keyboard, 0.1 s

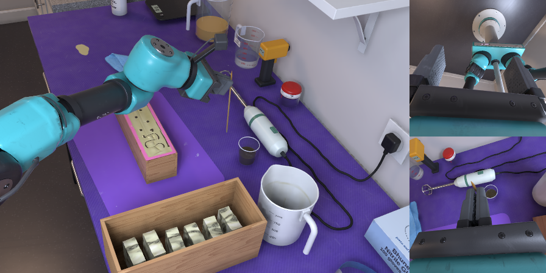R 80 567 765, 78 50 37, 39 8 -92, 2. L -472 322 755, 0 100 0, 53 0 -85, 94. Camera 827, 5 69 73, 100 -7 0

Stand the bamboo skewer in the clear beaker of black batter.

R> d2 f1 k1 q1 l2 x1
